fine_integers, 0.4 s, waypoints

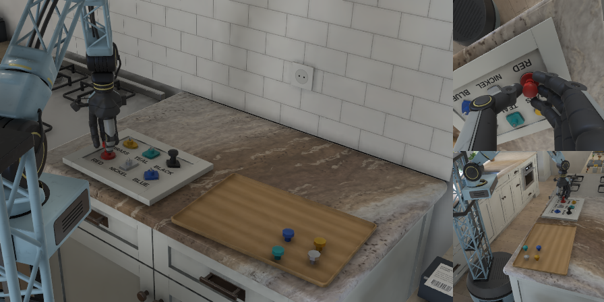R 739 131 984, 0 0 -100, 77 63 0, 27, tips 0 -23 176, 30 16 176, 0 27 179, -30 16 176. Camera -863 -718 1913, 85 25 -47, 29 -96 2
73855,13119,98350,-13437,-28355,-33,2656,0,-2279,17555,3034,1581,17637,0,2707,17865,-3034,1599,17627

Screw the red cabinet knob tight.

73837,13287,98336,-24501,-19745,148,1194,0,-1406,17266,3034,1681,17683,0,1674,17628,-3034,1630,17668
